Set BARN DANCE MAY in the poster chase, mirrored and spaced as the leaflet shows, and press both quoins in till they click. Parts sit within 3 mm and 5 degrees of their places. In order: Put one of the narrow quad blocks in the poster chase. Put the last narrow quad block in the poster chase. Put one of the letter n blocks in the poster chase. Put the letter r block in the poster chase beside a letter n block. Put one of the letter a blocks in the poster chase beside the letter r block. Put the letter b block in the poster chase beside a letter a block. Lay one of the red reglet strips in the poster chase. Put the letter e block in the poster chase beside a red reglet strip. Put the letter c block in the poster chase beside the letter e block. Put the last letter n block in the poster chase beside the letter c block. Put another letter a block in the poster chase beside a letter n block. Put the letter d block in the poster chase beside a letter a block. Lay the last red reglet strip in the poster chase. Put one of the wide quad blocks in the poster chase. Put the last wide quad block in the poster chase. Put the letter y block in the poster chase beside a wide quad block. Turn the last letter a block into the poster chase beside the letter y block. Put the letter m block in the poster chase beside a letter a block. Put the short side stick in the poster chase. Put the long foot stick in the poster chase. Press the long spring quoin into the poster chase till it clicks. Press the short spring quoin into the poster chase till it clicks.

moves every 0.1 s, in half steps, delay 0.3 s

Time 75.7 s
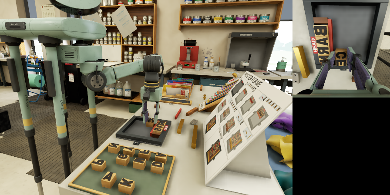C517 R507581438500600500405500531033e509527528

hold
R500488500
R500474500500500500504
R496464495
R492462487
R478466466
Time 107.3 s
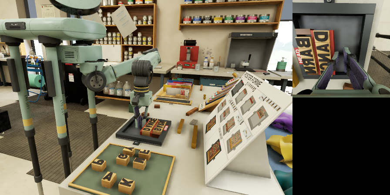C517 R496586434500600500405500531012e509520524

hold
R497474500
R498444503500500500526
R500434510500492500500
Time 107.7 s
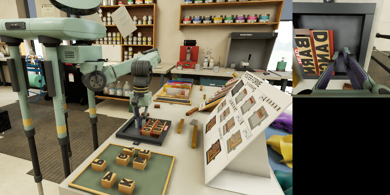C517 R496586434500600500405500531011e509520524

R502444521500480500500e482482521
R506460539500460500500e483510540
R510474560500440500500e472514561
R512488581500422503500
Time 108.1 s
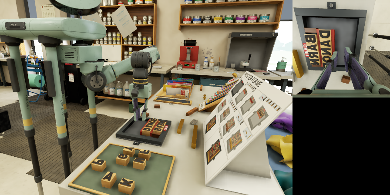C517 R495576436500600500404500527022e507516525

R512496591502412501500
R513502597502406501500
R514504592500410500500
R512510581500418500500e420498568
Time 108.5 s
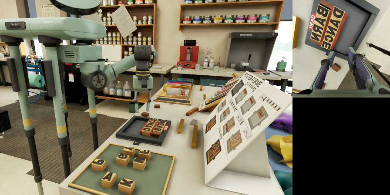C517 R497571449500600499402500481038e500517537

R508518563502436501500e453528550
R506526539502462501500e481536528
R504528518503482500500e496524515
R501518506e500506503
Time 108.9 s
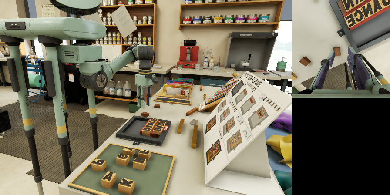C517 R500573467500600499431499428038e482514555

R500508500
R500502500500500500500
hold
hold
